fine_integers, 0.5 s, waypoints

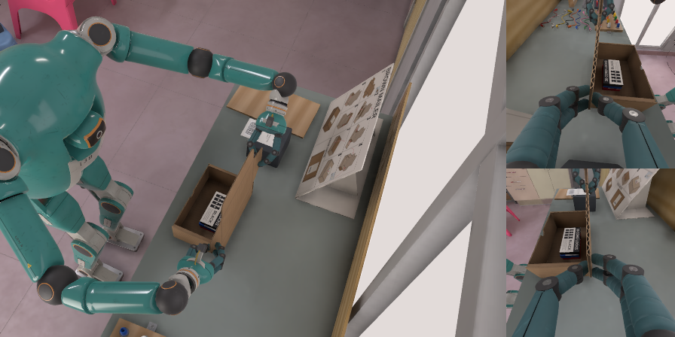R 597 -161 136, 6 82 -57, 100 -5 2, 0, tips 0 -8 145, 12 8 146, -12 7 146. L 612 145 137, 1 -82 -57, -100 -1 -1, 0, tips 0 8 145, 12 -7 147, -12 -8 147. Base. Camera 813 -632 1358, -14 52 -84, 93 36 6
59659,-16119,13622,-16856,-16200,-9072,0,0,-815,14534,1152,756,14645,-1151,748,14633,61225,14539,13660,16489,-16445,8663,0,0,780,14545,1151,-671,14703,-1152,-805,14656,0,0,0

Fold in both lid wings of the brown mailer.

58039,-15715,13495,-20011,-13444,-10628,2,0,335,13992,1151,-230,14254,-1151,-133,14261,59594,14146,13543,19496,-13869,10208,0,0,-601,13909,1152,399,14229,-1151,56,14312,0,-10,-3
